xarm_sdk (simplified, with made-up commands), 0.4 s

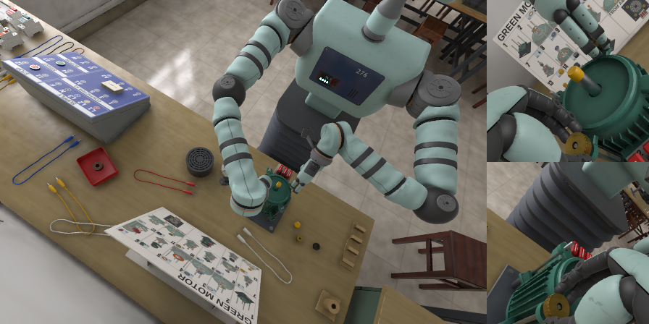R 466 -41 975, 0 0 -100, -97 25 0, 22, tips 12 22 105, 20 56 105, 5 56 105. L 369 53 975, 0 0 -100, -100 -2 0, 21, tips 13 -22 105, 20 -56 105, 5 -56 105. Base. Camera 748 -42 1659, -44 -12 -89, -52 84 15
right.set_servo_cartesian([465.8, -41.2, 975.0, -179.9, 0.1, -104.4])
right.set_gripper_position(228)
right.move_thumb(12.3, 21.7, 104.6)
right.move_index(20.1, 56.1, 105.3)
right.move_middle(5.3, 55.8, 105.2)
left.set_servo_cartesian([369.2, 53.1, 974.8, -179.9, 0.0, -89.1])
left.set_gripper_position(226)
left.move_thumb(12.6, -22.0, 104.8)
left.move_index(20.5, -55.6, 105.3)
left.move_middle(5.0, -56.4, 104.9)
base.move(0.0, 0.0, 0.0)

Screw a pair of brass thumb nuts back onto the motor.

right.set_servo_cartesian([465.6, -41.5, 974.3, -180.0, 0.0, -127.5])
right.set_gripper_position(33)
right.move_thumb(14.2, 38.4, 99.8)
right.move_index(19.3, 48.6, 103.4)
right.move_middle(5.3, 48.9, 102.2)
left.set_servo_cartesian([368.3, 53.3, 974.4, -180.5, -0.1, -112.1])
left.set_gripper_position(37)
left.move_thumb(14.5, -38.3, 100.0)
left.move_index(19.4, -48.8, 103.5)
left.move_middle(5.2, -50.5, 103.2)
base.move(0.1, 0.0, 0.0)
